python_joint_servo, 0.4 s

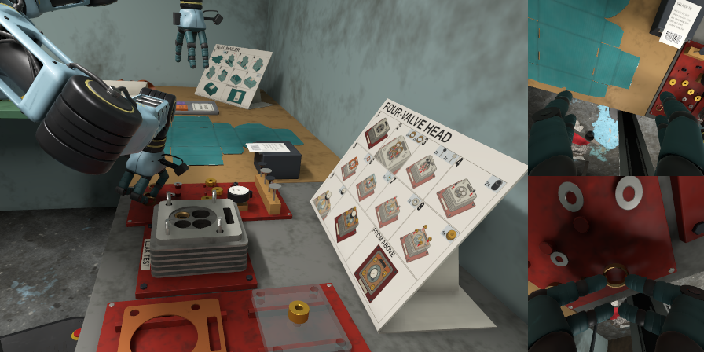R joints 42 57 -73 126 -113 80 19, 302 -151 821, -16 16 -98, -70 -71 0, 19, tips 19 -17 109, 19 18 109, -19 10 105, -19 -10 105. L joints 104 32 -90 84 -79 98 -37, 518 135 1090, 0 0 -100, 0 -100 0, 112, tips 19 66 131, 19 -66 131, -19 -66 131, -19 66 131. Torso joints 715. Base. Camera 155 -934 1213, 47 80 -38, 87 -48 7
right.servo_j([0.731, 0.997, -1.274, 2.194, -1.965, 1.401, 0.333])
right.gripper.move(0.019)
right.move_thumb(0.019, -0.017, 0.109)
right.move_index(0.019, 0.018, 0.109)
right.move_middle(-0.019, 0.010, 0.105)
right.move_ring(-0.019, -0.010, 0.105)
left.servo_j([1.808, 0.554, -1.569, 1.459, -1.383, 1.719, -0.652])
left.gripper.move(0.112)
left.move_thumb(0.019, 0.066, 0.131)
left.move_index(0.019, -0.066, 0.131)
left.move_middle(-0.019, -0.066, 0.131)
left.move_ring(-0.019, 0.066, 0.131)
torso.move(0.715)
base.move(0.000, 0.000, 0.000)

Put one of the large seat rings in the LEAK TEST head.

right.servo_j([0.872, 1.182, -1.179, 2.247, -1.724, 1.575, -0.238])
right.gripper.move(0.004)
right.move_thumb(0.019, -0.013, 0.108)
right.move_index(0.019, 0.012, 0.106)
right.move_middle(-0.019, 0.012, 0.107)
right.move_ring(-0.019, -0.012, 0.107)
left.servo_j([1.809, 0.555, -1.569, 1.460, -1.383, 1.719, -0.651])
